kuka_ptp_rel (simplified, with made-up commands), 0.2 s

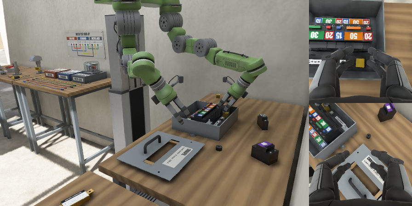R joints 41 -36 96 45 81 -127 54, 454 -336 152, 38 42 -82, 75 -67 0, 51, tips 19 -34 147, 18 34 147, -18 34 147, -18 -34 147. L joints -18 41 33 9 71 -149 -9, 502 18 83, -53 0 -85, 0 100 0, 34, tips 18 25 147, 18 -25 147, -18 -25 146, -18 25 146. Torso joints 803. Base. Camera 853 -1061 485, -56 76 -32, 81 58 -4

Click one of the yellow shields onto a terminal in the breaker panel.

L: PTP_REL {A1 -0.09, A2 -1.19, A3 1.30, A4 0.53, A5 -0.31, A6 0.09, A7 0.06}
L: GRIP(33.1)
L: SET_thumb({thumb_x 0.0, thumb_y -1.0, thumb_z -0.1})
L: SET_middle({middle_x 0.0, middle_y 1.2, middle_z -0.1})
L: SET_ring({ring_x 0.0, ring_y -1.3, ring_z 0.2})
